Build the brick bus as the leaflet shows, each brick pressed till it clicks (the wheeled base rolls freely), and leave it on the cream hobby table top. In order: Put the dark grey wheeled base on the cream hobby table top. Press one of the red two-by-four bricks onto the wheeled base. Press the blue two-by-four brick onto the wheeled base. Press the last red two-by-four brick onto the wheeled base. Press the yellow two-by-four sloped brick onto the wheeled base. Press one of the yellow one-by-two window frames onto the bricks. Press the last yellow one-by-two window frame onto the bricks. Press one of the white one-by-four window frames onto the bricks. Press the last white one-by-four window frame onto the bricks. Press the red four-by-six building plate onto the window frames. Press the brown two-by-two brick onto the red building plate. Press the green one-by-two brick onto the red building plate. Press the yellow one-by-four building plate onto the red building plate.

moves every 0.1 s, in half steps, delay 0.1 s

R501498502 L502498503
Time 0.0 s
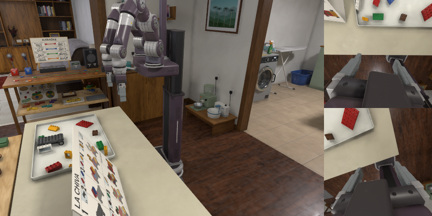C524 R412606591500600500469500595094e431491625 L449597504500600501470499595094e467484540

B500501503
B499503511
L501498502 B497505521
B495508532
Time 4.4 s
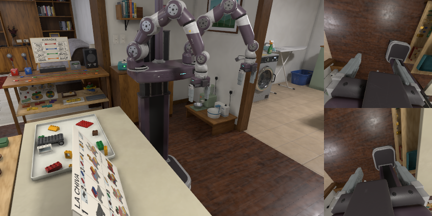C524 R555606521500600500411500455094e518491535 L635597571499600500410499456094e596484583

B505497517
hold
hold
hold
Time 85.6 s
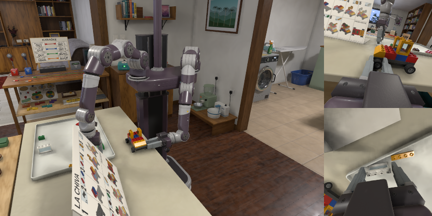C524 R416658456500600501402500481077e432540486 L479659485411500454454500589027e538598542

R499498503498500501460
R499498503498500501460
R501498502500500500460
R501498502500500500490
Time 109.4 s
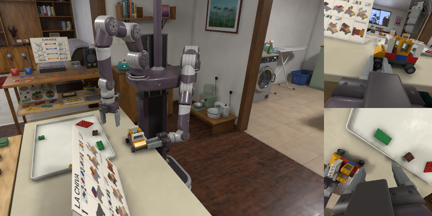C524 R426636504501600500411500545077e431510514 L479659485411500454454500589027e538598542

R416516576499586503500
R419518581499588503500
R420522582501588502500
R419522583501586502500
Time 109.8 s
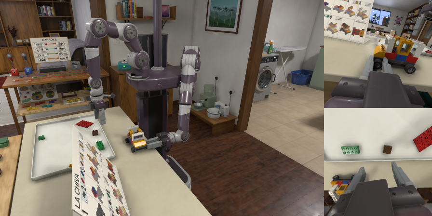C524 R408639518501600499454501589077e415513526 L479659485411500454454500589027e538598542

R414522587501584502500e421524565
R410524592501584502500e435528572
R408524593501578502500e448534576
R410526592503568501500e454540572
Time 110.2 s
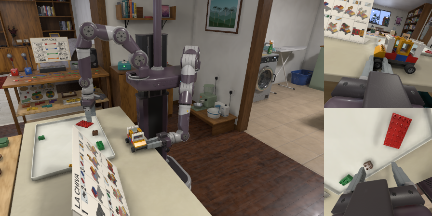C524 R389643535501600499511501599077e402519541 L479659486411500454454500589027e538598542

R423536578504550502500
R442548558502532503500
R469548533501516502500
R486540514501506502500
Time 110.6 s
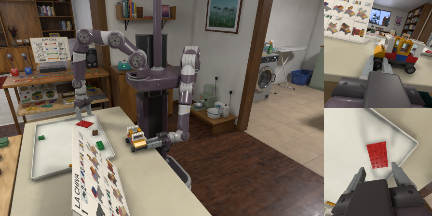C524 R376650548501600500540500592077e396526550 L479659486411500454454500589027e538598542

R496522505
R501508502
hold
hold
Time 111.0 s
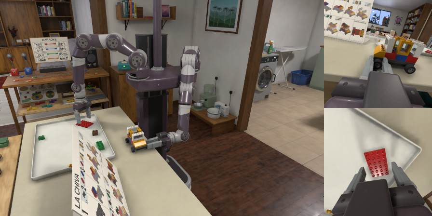C524 R374656550500600500543500590077e394532551 L479659486411500454454500589027e538598542

hold
hold
hold
R502498499
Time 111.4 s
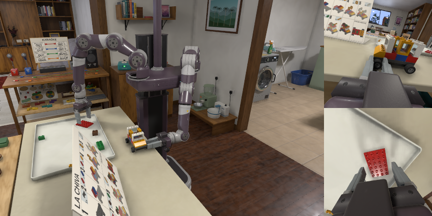C524 R374656550500600500543500590077e394532551 L479659486411500454454500589027e538598542

hold
hold
hold
R502512499500498500500
R502524496500496500500
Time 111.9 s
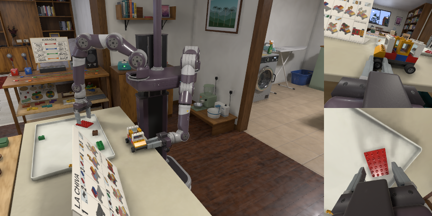C524 R374656550500600500542500591077e394533551 L479659486411500454454500589027e538598542

R502530496
R501524497
R503516501
hold
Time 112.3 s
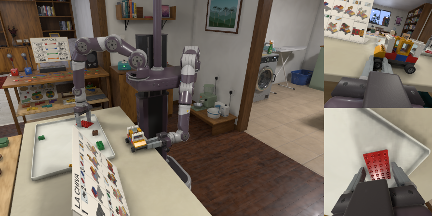C524 R374662549500600500541500591077e393538550 L479659486411500454454500589027e538598542

R501500502
hold
R502498499500500500460
R502498499500500500460
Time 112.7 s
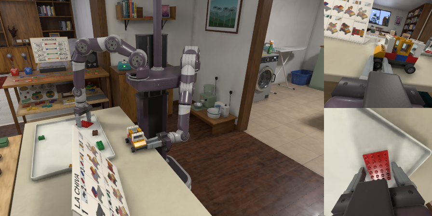C524 R374662549500600500541500591063e393538550 L479659486411500454454500589027e538598542

R503498501500500500460
R501498502500500500490
R501498502500500500490
R500498500500500500490
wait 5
R503478501
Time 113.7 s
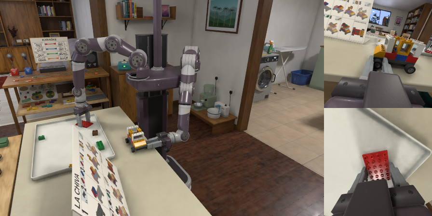C524 R374662549500600500541500591063e393538550 L479659486411500454454500589027e538598542

R504454499
R513426491500494500500
R530412477500484500500
R563428450500462500500
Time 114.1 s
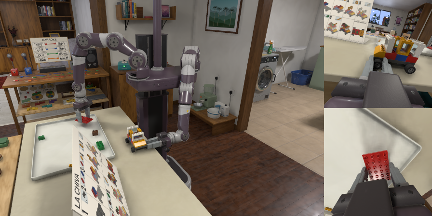C524 R376649547499600500536500593063e397525549 L479659486411500454454500589027e538598542

R592454426499438498500
R605472415499422498500
R606476417499414498500
R600478423501410497500
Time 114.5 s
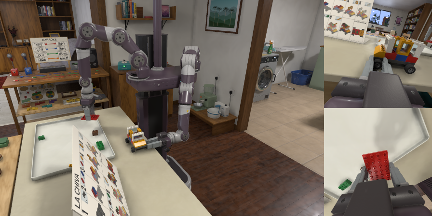C524 R396641531499600500486500599063e407515535 L479659486411500454454500589027e538598542

R594478428502408499500
R590480430500408500500
R590482433500408500500
R591482434500408500500
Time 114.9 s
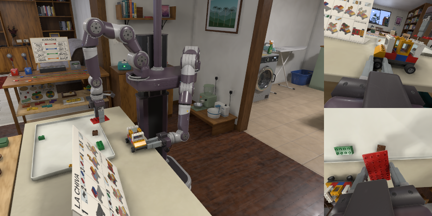C524 R415637516499600500429500570063e420511520 L479659486411500454454500589027e538598542

R593482438500408500500
R598484441500408500500
R605486444501408497500
R617488452501410497500
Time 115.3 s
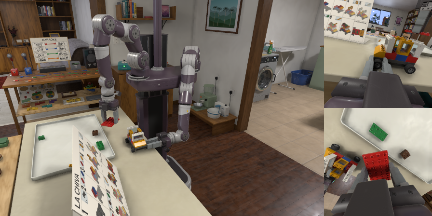C524 R435634504500600500401500513063e438507508 L479659486411500454454500589027e538598542

R625492464499414498500
R621500479500428500500
R608506488500444500500
R574516496499464498500
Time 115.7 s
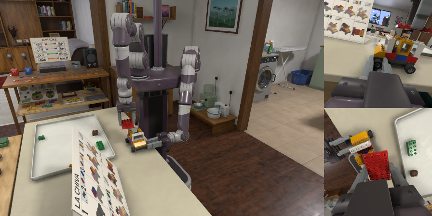C524 R459634498499600501408499462063e460507501 L479659485411500454454500589027e538598542

R543520495498482497500
R518514498
hold
Re502500460
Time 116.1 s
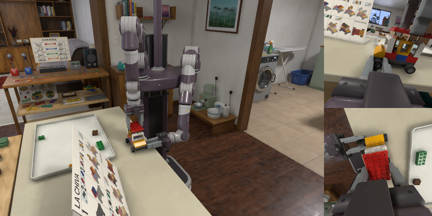C524 R465637497500600500411500455063e465510499 L479659485411500454454500589027e538598542

Re502500460
Re502502460
Re502500460
Re502500460
Re502500460
Re502500460
Re502500460
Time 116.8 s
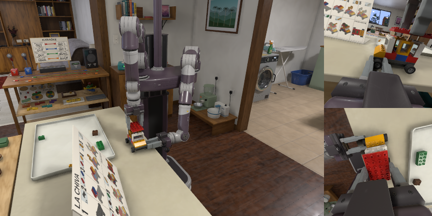C524 R465637497500600500411500455063e465510499 L479659485411500454454500589027e538598542

hold
R501498504
hold
hold
Re502500460
Re502500460
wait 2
R501504497e501508504
R500512493500498500500e500514500
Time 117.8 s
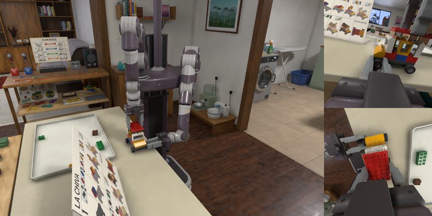C524 R465637497500600500411500455063e465510499 L479659485411500454454500589027e538598542

R502514492e501516494
R502510492e501512490
R502506496e502508492
R501504497e501506494
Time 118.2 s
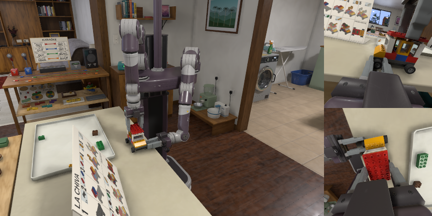C524 R465640495500600500411500454063e465513498 L479659485411500454454500589027e538598542

Re498504497
R497502499
R497502502
R497502507
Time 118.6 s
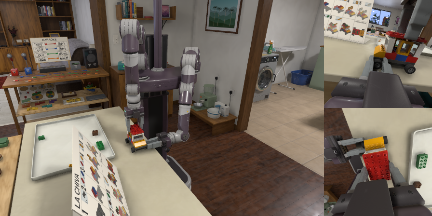C524 R465640495500600500411500454063e464513498 L479659485411500454454500589027e538598542

R501502509
R503502508500500500500
R506502506
R506502501
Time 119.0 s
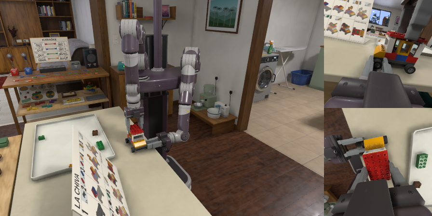C524 R465640495500600500411500454063e465513498 L479659485411500454454500589027e538598542

R503502498
R502502496
R500502500
R499502506
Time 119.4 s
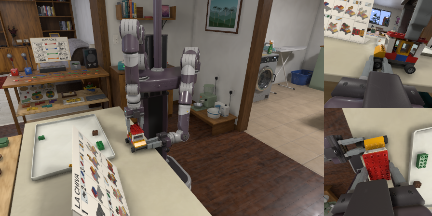C524 R465640495500600501411500454063e465513498 L479659485411500454454500589027e538598542

hold
R501502502
R501506502
R501512502
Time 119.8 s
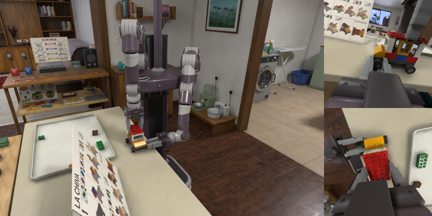C524 R465640495500600500411500454063e465513498 L479659485411500454454500589027e538598542

R501516502
R501520502
R501522502
hold
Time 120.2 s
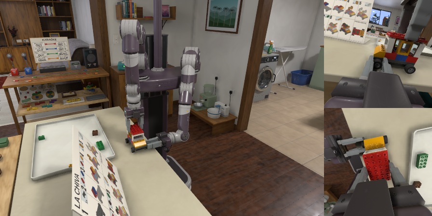C524 R465640495499600501411500454063e465514497 L479659485411500454454500589027e538598542

hold
hold
R501518502499500498500
R501520502496500498500
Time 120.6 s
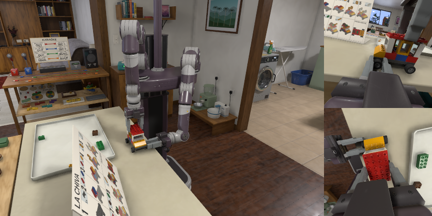C524 R465641495500600500411500454063e465514498 L479659485411500454454500589027e538598542

R501522502495500496500
R501522502496500498500
R501522502497500499500
hold
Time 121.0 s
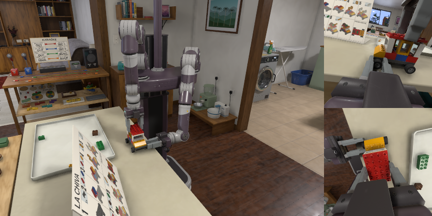C524 R465641495501600497411500454063e464514498 L479659485411500454454500589027e538598542

hold
R499514503
R499506503
R501504504499500498500
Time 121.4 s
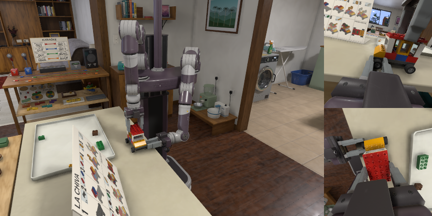C524 R465641495501600497411499454063e464514498 L479659485411500454454500589027e538598542

R501504504498500497500
R501504504496500498500
R501504504495500496500
R501504504495500496500
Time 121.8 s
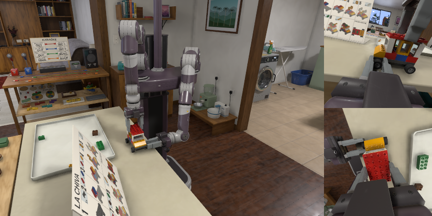C524 R465641496502600495411499454063e463514498 L479659485411500454454500589027e538598542

R501506504495500496500
R501510502
R501514502
R501516502
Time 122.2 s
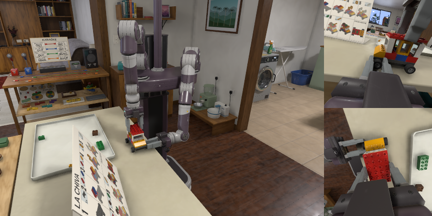C524 R465641496503600494411500454063e463514498 L479659486411500454454500589027e538598542

R501520502
R501522502499500498500
R501522502499500498500
hold
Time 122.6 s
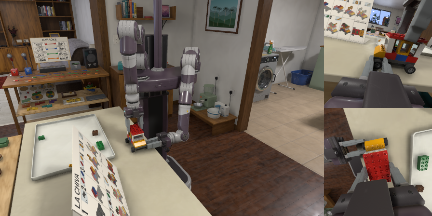C524 R465641496504600492411500454063e462514498 L479659486411500454454500589027e538598542

hold
R501520502499500498500
R501518502
R501520502496500498500
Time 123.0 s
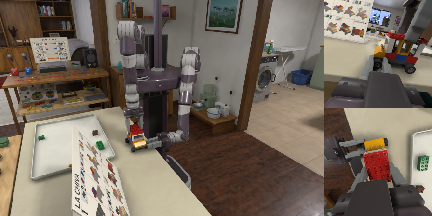C524 R465641496504600492411500454063e462515498 L479659486411500454454500589027e538598542

R502522503492500496500
hold
hold
hold
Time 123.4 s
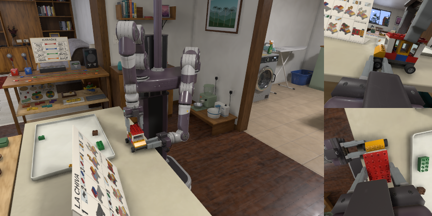C524 R465641495506599488411499454063e461515498 L479659486411500454454500589027e538598542

R499516503
R499510503
R501504504
R502498503502500499510
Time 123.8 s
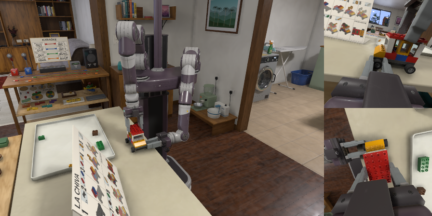C524 R465641495506599488411499454063e461515498 L479659486411500454454500589027e538598542

hold
hold
R499498503
R499496503
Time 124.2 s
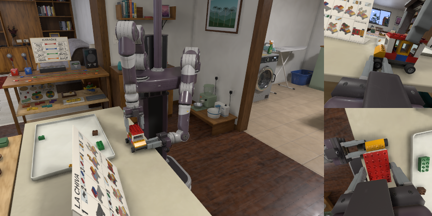C524 R465641496506599489411500454073e461515498 L479659485411500454454500589027e538598542

R501488502505500504500
R501480502513500508500
R500478500517502510500
R503482501516502509500
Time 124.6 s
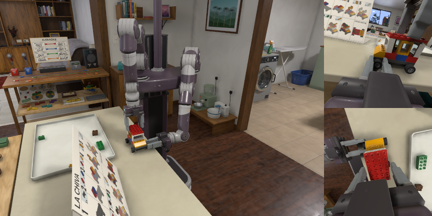C524 R465638495501600496411499454073e464511500 L479659485411500454454500589027e538598542

R506488501509502503500e510492501
Re502498496
hold
hold
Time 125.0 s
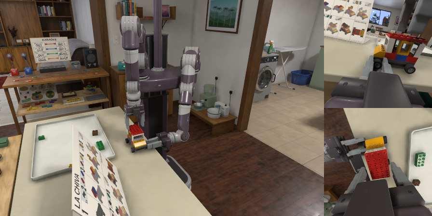C524 R465636495500600500411500455073e465510500 L479659485411500454454500589027e538598542

hold
R506498494500498500465
R510500483
R515500473
R518500469
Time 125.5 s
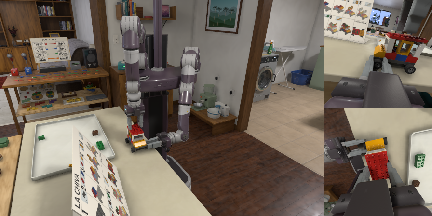C524 R466637493500600500411500454038e467510499 L479659485411500454454500589027e538598542

R516500470
R513500477
R509502484
R506504491
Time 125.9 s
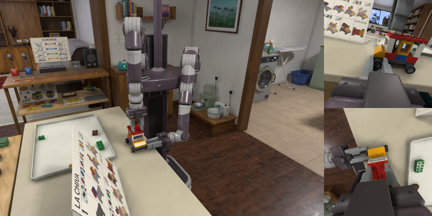C524 R469637487500600500411500454038e469511498 L479659485411500454454500589027e538598542

R503506498
R503506501
R501504502
R501502502
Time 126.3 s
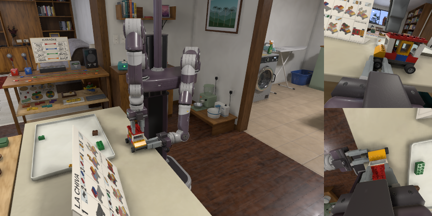C524 R470638486500600500411500454038e469513497 L479659485411500454454500589027e538598542

Re501500473
Re501498473
Re502500477
Re501500480
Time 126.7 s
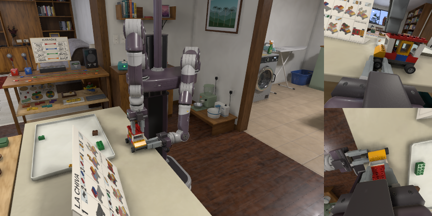C524 R470639486500600500411500454038e469512496 L479659485411500454454500589027e538598542

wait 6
R501502502
hold
R501500504
hold
hold
R499500506
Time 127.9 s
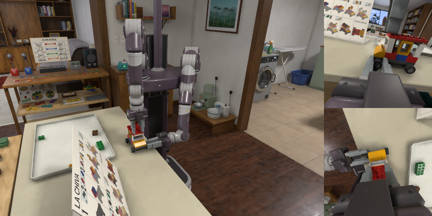C524 R470639486500600500411500454038e469512496 L479659485411500454454500589027e538598542

hold
hold
hold
R499502506
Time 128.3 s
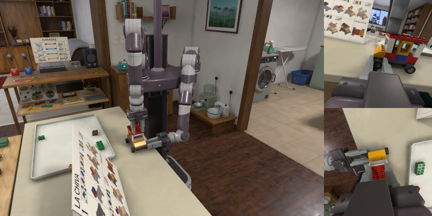C524 R470639486500600500411500454038e469512496 L479659485411500454454500589027e538598542

hold
hold
hold
hold
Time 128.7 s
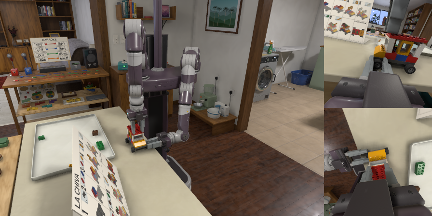C524 R470639486500600500411500454038e469512496 L479659485411500454454500589027e538598542

R501494502
R501492504500500500536
R496490512500500500500
R490492521
